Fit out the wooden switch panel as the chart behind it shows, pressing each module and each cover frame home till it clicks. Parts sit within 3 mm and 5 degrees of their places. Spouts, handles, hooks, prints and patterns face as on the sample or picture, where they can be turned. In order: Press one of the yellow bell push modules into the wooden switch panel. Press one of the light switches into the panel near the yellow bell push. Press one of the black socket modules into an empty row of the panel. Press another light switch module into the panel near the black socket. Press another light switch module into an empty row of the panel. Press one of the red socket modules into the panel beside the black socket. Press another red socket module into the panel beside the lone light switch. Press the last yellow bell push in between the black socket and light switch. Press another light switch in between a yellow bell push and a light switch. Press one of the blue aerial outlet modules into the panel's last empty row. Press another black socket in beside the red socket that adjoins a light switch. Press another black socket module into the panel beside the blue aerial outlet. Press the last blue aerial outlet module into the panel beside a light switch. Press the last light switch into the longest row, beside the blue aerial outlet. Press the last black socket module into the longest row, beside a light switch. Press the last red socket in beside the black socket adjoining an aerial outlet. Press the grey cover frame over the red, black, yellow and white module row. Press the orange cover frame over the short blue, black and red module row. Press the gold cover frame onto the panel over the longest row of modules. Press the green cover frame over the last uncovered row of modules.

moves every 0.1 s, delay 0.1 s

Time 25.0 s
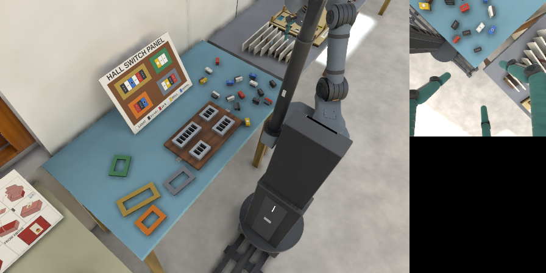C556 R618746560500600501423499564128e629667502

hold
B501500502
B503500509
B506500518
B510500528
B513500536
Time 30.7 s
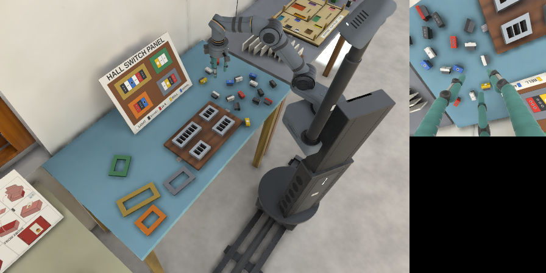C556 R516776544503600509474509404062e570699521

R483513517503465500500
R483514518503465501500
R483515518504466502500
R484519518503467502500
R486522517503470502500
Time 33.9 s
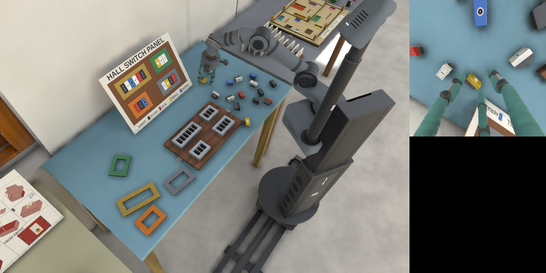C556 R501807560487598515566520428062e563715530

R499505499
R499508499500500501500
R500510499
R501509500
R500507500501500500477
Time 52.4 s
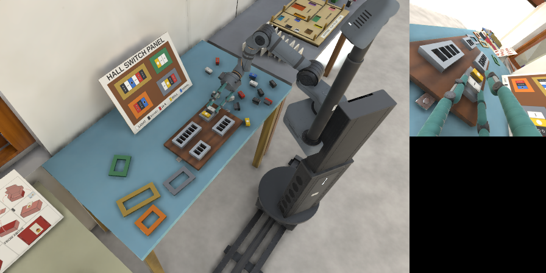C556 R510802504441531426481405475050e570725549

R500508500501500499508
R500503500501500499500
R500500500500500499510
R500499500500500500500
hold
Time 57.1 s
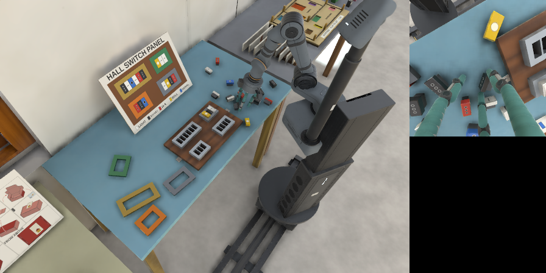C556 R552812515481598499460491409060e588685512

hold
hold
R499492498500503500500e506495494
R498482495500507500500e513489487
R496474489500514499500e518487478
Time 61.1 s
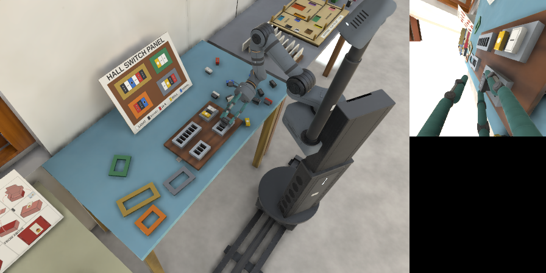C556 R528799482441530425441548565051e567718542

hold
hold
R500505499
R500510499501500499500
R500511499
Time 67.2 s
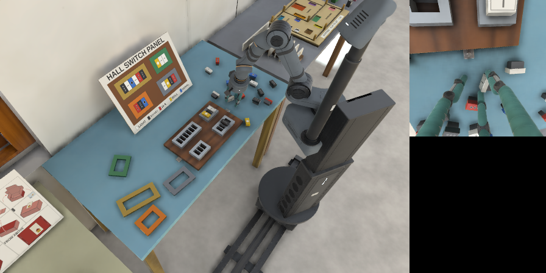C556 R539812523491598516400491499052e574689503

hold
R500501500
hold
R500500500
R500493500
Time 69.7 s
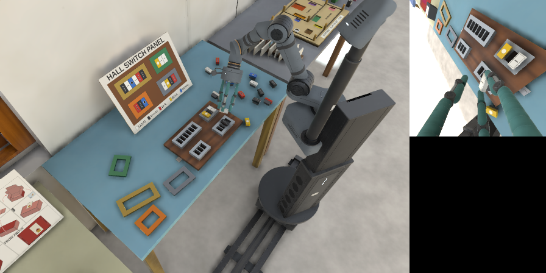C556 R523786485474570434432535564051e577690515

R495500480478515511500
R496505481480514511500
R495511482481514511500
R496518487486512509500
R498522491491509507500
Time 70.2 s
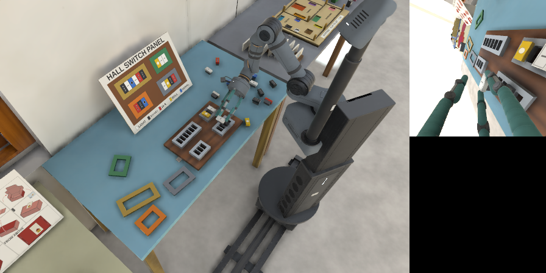C556 R521789475447538424440546565051e569700525

R500517495496504504500
R501510498499501501500
R501505500
R500503500
R500502500
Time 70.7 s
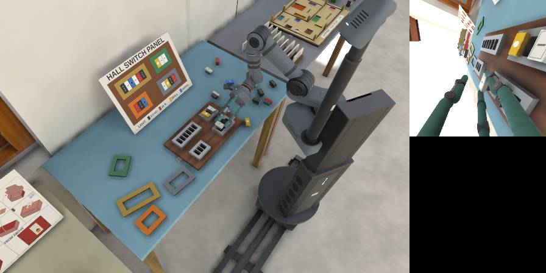C556 R520795473441531426441547566051e561714531

hold
hold
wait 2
R501502499
R502504498500499500500
R501504498
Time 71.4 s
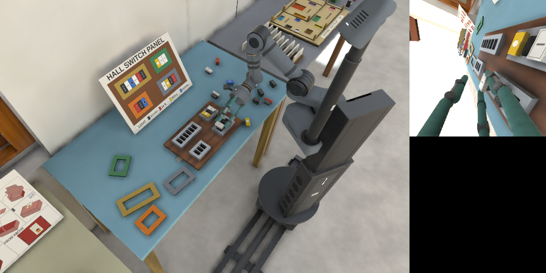C556 R521796473441531426441547566051e561715531

R500505499
R500506500
R500505500
R501503500
hold
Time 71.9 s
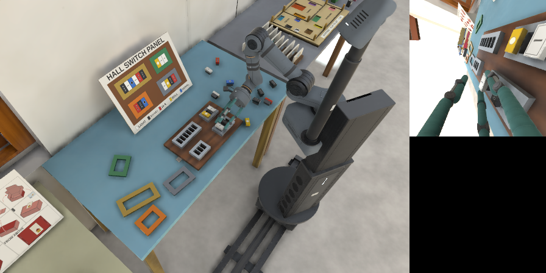C556 R521799473441531425441547566051e560718532

hold
R500506499
R500510499501500499500
R500511499502500498500
R500511498
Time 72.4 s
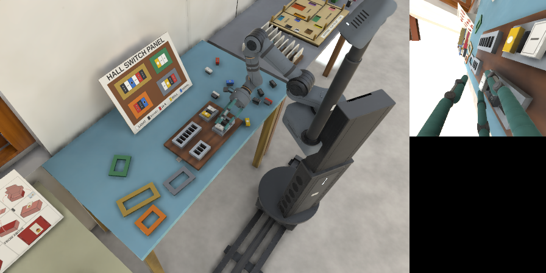C556 R521800473441530425441547566050e559720533

R500512498503499497500
R499513498
R499514497504499496500
hold
R499508498502499499500
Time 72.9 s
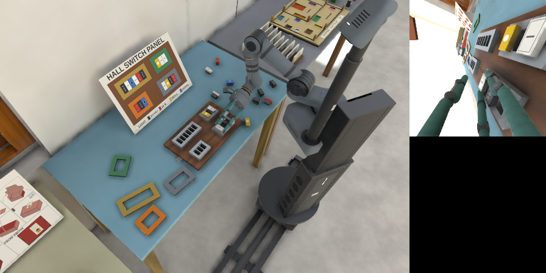C556 R521802473441532426441547566050e558720532

R500505499500499500507
R500502499499499500500
R500499499499500500510
R500499499500500500500
hold
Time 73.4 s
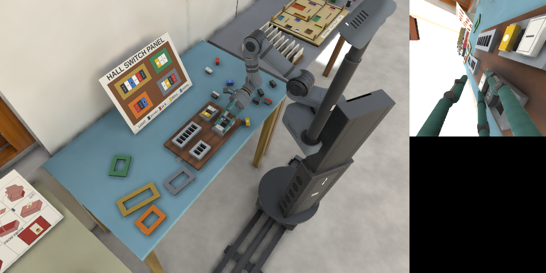C556 R521802473441531425441547566055e558721533

R500499500
hold
hold
hold
R500492504501501499500
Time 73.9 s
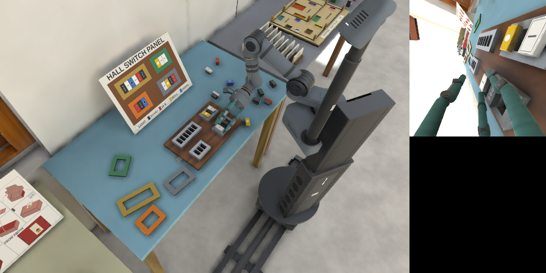C556 R521802473441531425441547566061e558721533

R500483509503503496500
R501477519507508491500
R501476529510512486500
R501483535512514482500
R501493537512515480500
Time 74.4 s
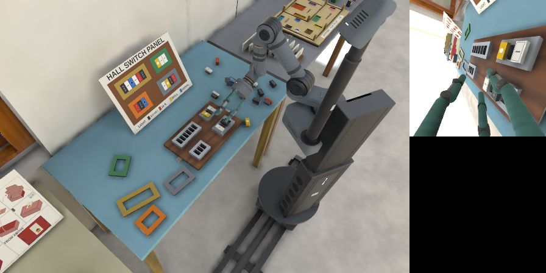C556 R521791485438553442463546581061e575695523

R500498538510516479500
R499499537509516478500
R499499536508515479500e517486475
R498498534507514481500e507493480
R497499533506514481500e498499485
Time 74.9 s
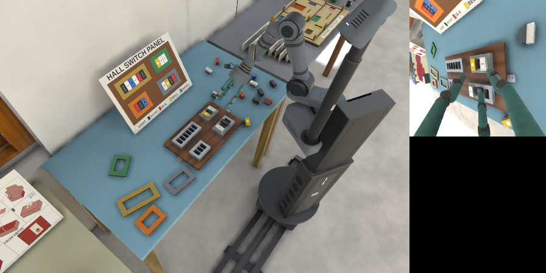C556 R521790503450579466501540592061e587684510

R497499534505515479500e489503491
R498499536504515478500e482508499
R498500538503515477500
R499501540501517478500
R499502540500517482500
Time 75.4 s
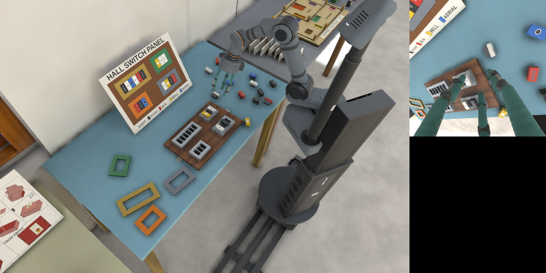C556 R520788522477596482539526588061e581687508

R500506538500516489500
R500513534500515495500
R500519527500512499500
R500525517501507500500
R500527507501503500500
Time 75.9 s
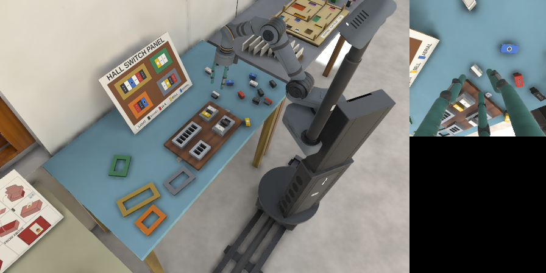C556 R519795540487598485565519574061e572696519

R500526501
R500522500
R500513500
R500507500
R500503499
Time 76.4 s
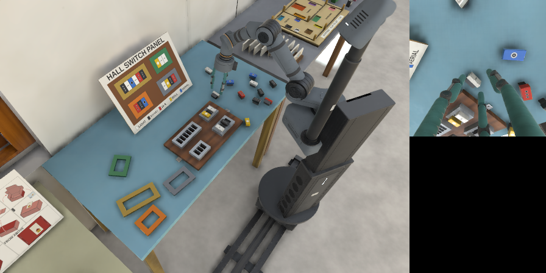C556 R519806541487598486566519573061e568701522

R500502499
hold
hold
hold
R500503500
R500506501500501501500
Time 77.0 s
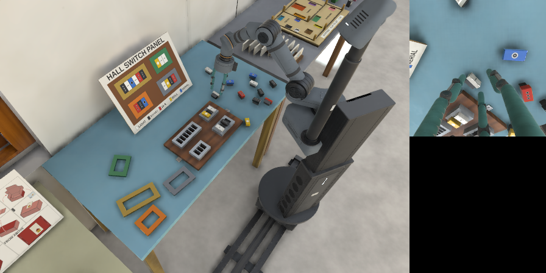C556 R519807540487598486566519573061e568701522

R500509501
R500511500
R500509500
R500506500501500500478
R500504500
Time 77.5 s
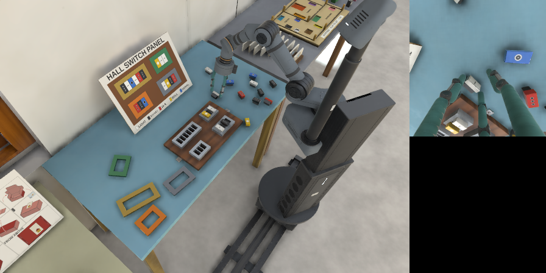C556 R519811541486598486566519572061e567703524

R500502500500500500500
hold
hold
hold
hold
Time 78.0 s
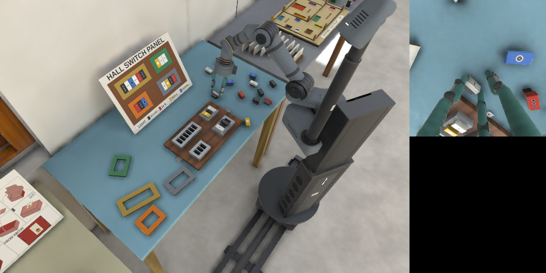C556 R519812541486598487566519572051e566703524

hold
hold
hold
hold
hold
R500492500
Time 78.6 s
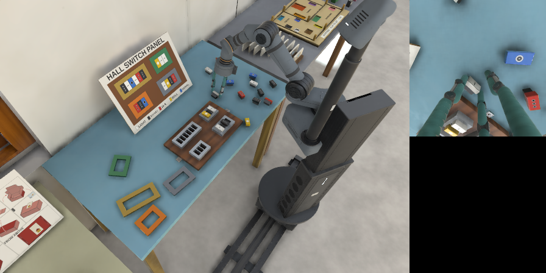C556 R519812541486598487566519572050e566703524

R500482500500499500500
R499469497500496500500
R496459494500492500500
R490456488500483500500
R485462482499474499500
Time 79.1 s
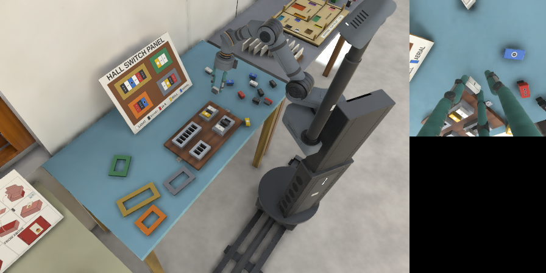C556 R518797539487598486559519578050e570697519

R481477478499468499500
R480492476500467500500
R481499475502466500500
R481500473506466500500
R481499472512467501500
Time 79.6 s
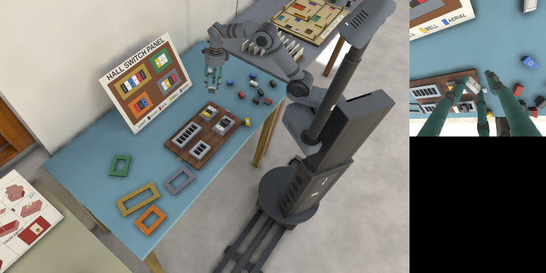C556 R508788527498599484504516599050e561703514

R481497470516467503500
R482497470518467506500
R483497470518467508500
R484497470517467510500
R485497471516467513500
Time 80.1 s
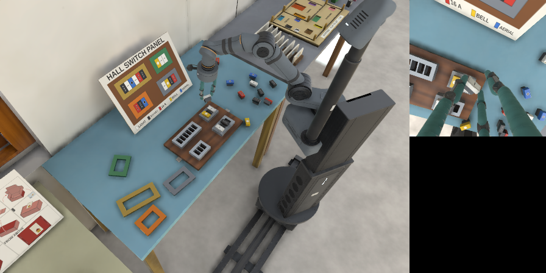C556 R499787512492599510449487585050e561698496

R486497471514467515500
R487497471511467516500
R489498475508471514500
R491499479506475513500
R491499482504479512500
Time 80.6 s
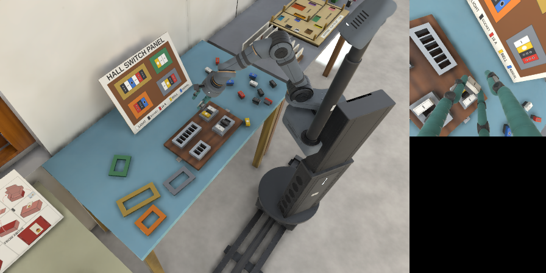C556 R492786495453587518419450532050e574687484

R493499487502486509500
R497500491501491505500
R498500494500494503500
R496500496500495503500e499502484
R499501497500496503500e501504479
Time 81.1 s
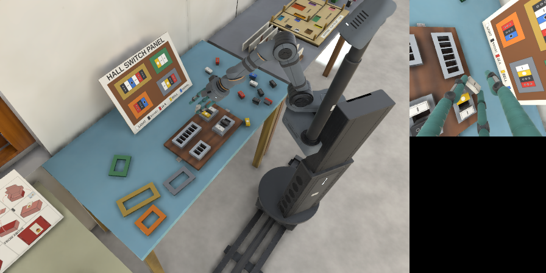C556 R489785489440580508421440513050e576686480

R501500495501496503500
R501499496501496502500
R500499499501496503500
R498500500500495503500
R498500497500495503500
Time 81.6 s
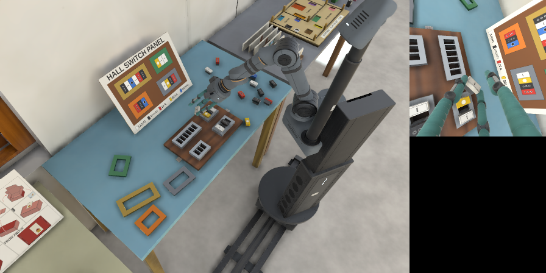C556 R489786487435576502424435505050e577688473

R499500495500495503500
R499500496501495503500
R498500496501495503500
R495501489499487508500
R492500481497475515500e488512527
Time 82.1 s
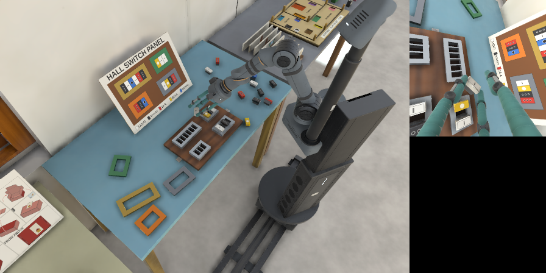C556 R488786485431573497427431498050e577690473

R490499477495468519500
R488500478492466519500
R488505478490466518500
R489510477488467517500
R493516482489474513500
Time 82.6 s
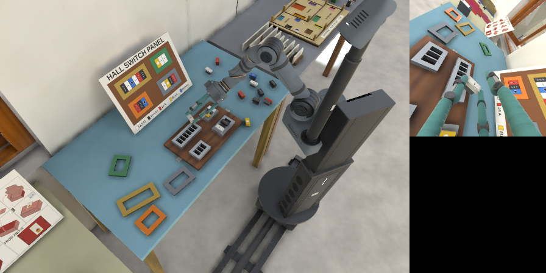C556 R482786473427547450461412474050e564703494

R496522488492482508500
R498519493495490504500
R500512497
R501506500
R501503499
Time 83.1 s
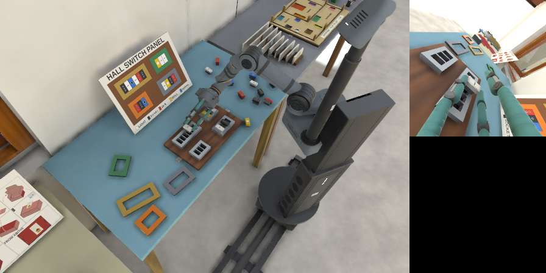C556 R480795467441529425481404478050e551724507

R500502500
hold
R500501500
hold
hold
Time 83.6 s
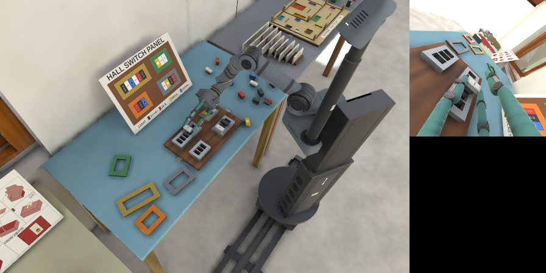C556 R480796467441530425481405477050e551724507

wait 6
R500501499
R501502497501499501500
R501503497
R500504499
R500504501
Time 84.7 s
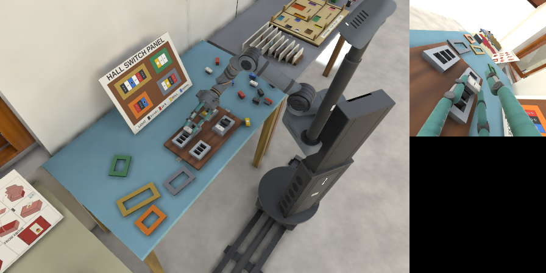C556 R480797466441530425482405476050e551725507

R500505501
hold
hold
hold
hold
R500506500
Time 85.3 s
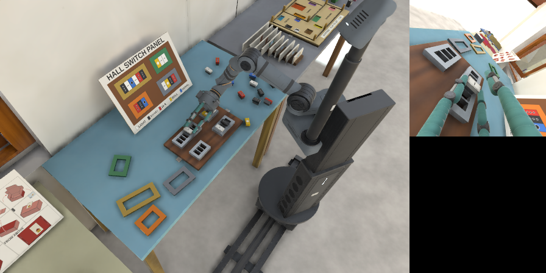C556 R480799466441530425482405476050e550726507

R499511500500500499500e499508499
R499513499501500498500e499508497
R499513499502500498500e499505497
R499514499503501498500
R499515499503500497500
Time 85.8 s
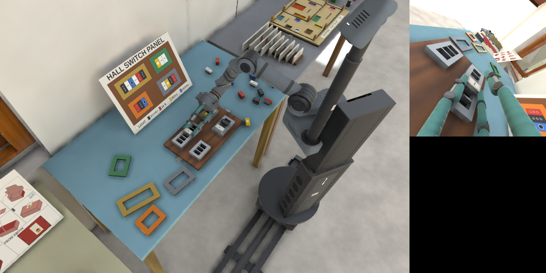C556 R480802466441530425482405476050e550729507

R499517498
hold
R499513499502500497500
R499508500501500498508
R500504500500500499500
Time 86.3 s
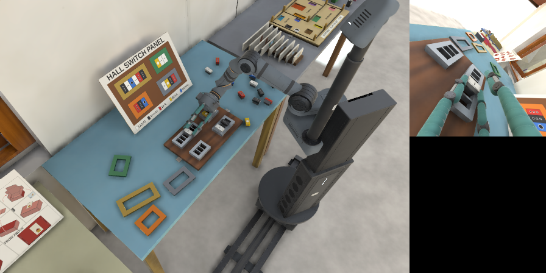C556 R480802466441530425482405476050e549730507

R500500500499500499510
R500499500
hold
hold
hold
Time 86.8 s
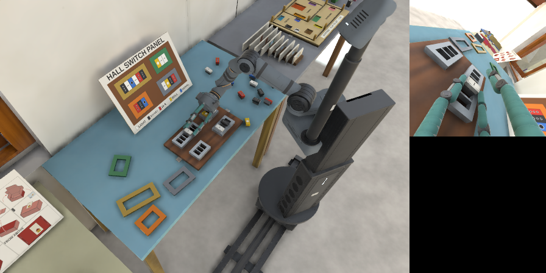C556 R480801466441530425481404477060e550729507

hold
R500493501
R502484502501498500500
R510475505504491498500
R518473510508483495500
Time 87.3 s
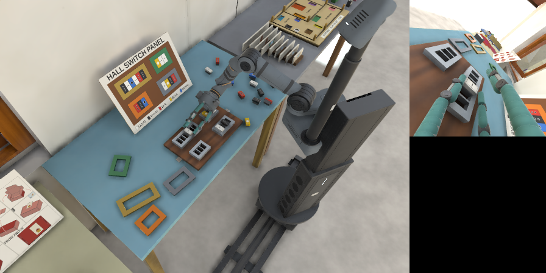C556 R481798467442530424481405476061e551726507

R528482515513475493500
R535493518516469493500e499496510
R538499519517467495500
R540501518518466497500
R542501518519466499500
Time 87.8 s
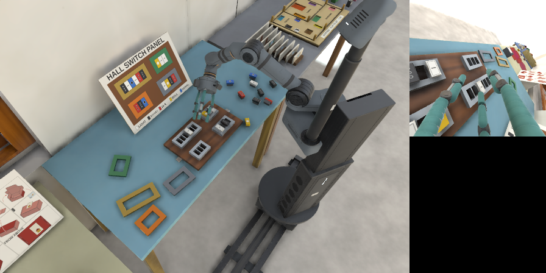C556 R496790475485555418491416446061e552719512

R543501519519466501500
R543501518519466504500
R544501518518466506500
R545501518517466508500e516468467
R546501519516466510500e524464464
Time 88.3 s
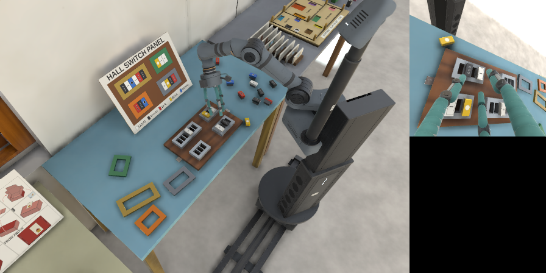C556 R522791487527583451541444428061e555708501

R546501520514465512500e533460465
R547501522513465513500
R545501522511467514500
R541501521509469514500
R526501514506477510500e537477496
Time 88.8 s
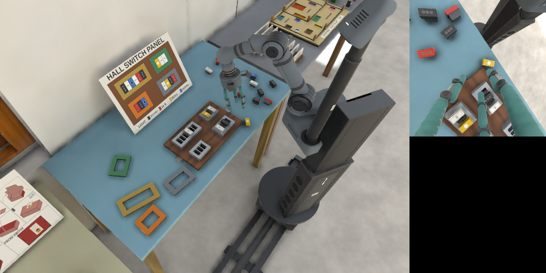C556 R543792498523596486585473454061e572690488

R511501506503488505500e520486514
R506502506501494501500e514492523
R508501504500496501500e514495525
R509501502499496502500e514497522
R507500502499496502500e512498518
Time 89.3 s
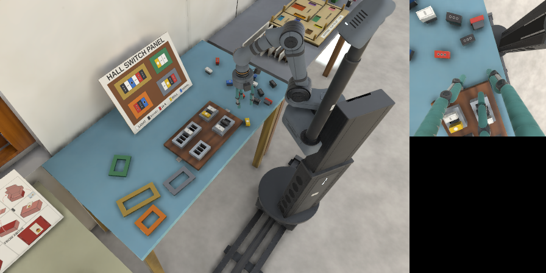C556 R552792503514599497596486475061e586682494

R506500502500496502500e512499517
R505501503500496502500e512500517
R505501503499496502500e511502517
R505500502499496502500e512502517
R505500502500496502500e513503516
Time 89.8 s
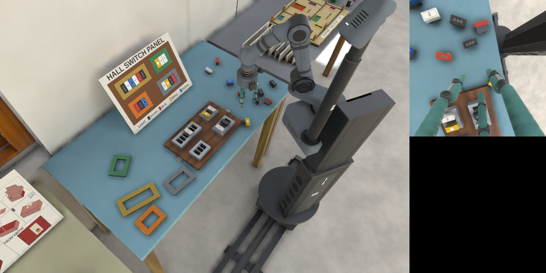C556 R555792504510599498598490482061e593682503

R504500504500496502500e513504515
R505501504500496502500e513505514
R506501502500496502500e515505512
R507500502499496502500e516507511
R506500503499496502500e516507509
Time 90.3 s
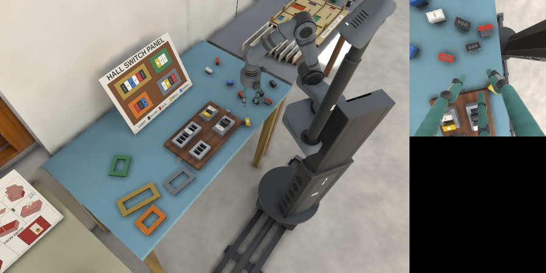C556 R558793506507600500599493489061e600684511

R505500502500496502500e517509506
R507501503500495503500
R511501505499492505500
R513501508499490506500e537515502
R514501509499490506500e540521498
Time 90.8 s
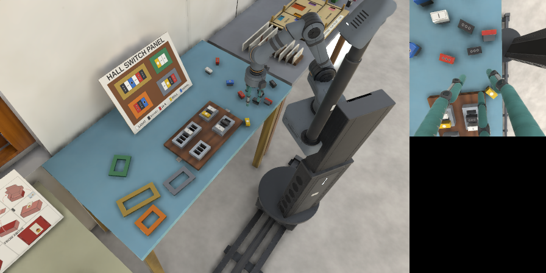C556 R562793509500600500600500501061e613688514

R517501508499489506500e540516494
R516500507499488507500e535506494
R515501509499487507500
R523501517498481507500
R533501524497474508500e534483514
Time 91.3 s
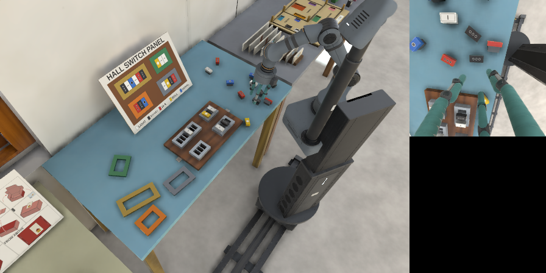C556 R570793513489599498597511521061e629691512

R539502528498469506500e529486517
R538505527499467502500
R533513523500470500500
R527520519500475499500
R517524512500484499500
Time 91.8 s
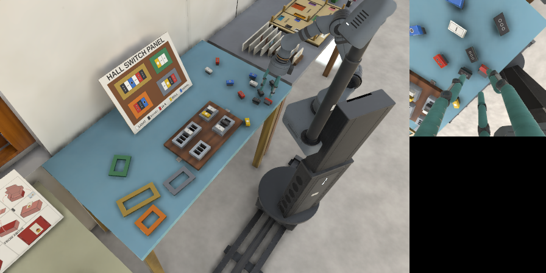C556 R588796526485598487572520567061e642687520

R507524506500493500500
R502518501
R501509499
R501504500
R500503500
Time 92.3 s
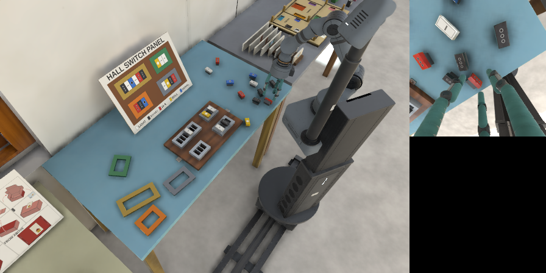C556 R593806529487598484561520577061e638691524

R499502500
hold
hold
hold
R501501499
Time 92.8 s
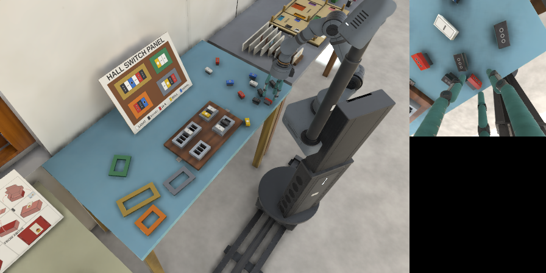C556 R593807530487598485561520577061e638691524

R502503499501500500500
R502507499
R501511499
R500511500
R500507501500500500479
